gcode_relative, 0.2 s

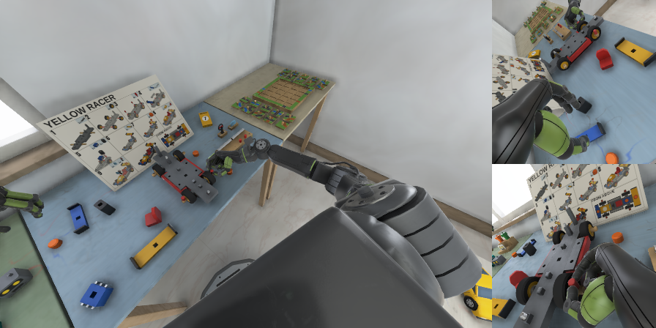R 471 -118 59, -26 87 -41, 95 30 3, 2, tips 17 34 107, 18 57 108, 6 44 67, -10 42 60, -21 40 54. L 502 356 179, 1 1 -100, -20 98 1, 45, tips 15 -17 124, 23 -77 126, 6 -77 125, -10 -40 66, -21 -39 60. Base. Camera 86 -39 583, 53 -33 -78, -53 -85 0

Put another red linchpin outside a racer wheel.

T1 G91 G1 X0.0 Y0.7 Z-1.6 A-0.9 B-0.4 C0.0 S0.0
